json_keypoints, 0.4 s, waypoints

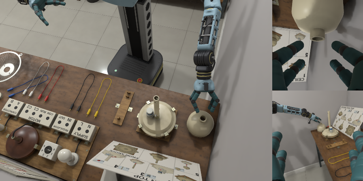R 399 -123 1158, 10 99 -7, 99 -11 -13, 112, tips 19 -66 131, 19 66 131, -19 66 131, -19 -66 131. L 468 685 951, 67 37 -64, -48 88 0, 44, tips 19 30 131, 19 -30 131, -19 -31 131, -19 30 131. Base. Camera 883 670 1852, -36 -29 -89, -47 88 -10
{"right": {"points": [387.6, -241.9, 1166.4, 334.5, -115.7, 1166.7, 464.3, -129.8, 1149.0], "thumb": [18.6, -65.9, 131.2], "index": [18.6, 65.7, 131.2], "middle": [-18.6, 65.7, 131.2], "ring": [-18.6, -65.7, 131.2]}, "left": {"points": [386.9, 641.0, 1027.6, 452.2, 713.3, 950.5, 483.1, 656.9, 950.6], "thumb": [18.7, 30.2, 131.2], "index": [18.6, -30.3, 131.3], "middle": [-18.6, -30.8, 131.1], "ring": [-18.6, 30.5, 130.8]}, "base": [0.0, 0.0, 0.000]}

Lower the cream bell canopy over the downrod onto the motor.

{"right": {"points": [388.1, -241.6, 1166.3, 335.0, -115.4, 1166.6, 464.7, -129.5, 1148.8]}, "left": {"points": [421.5, 659.2, 994.0, 487.0, 731.7, 917.3, 517.9, 675.2, 917.3], "thumb": [18.7, 30.3, 131.2], "index": [18.6, -30.4, 131.2], "middle": [-18.6, -30.9, 131.1], "ring": [-18.6, 30.2, 130.8]}, "base": [0.1, 0.0, 0.000]}
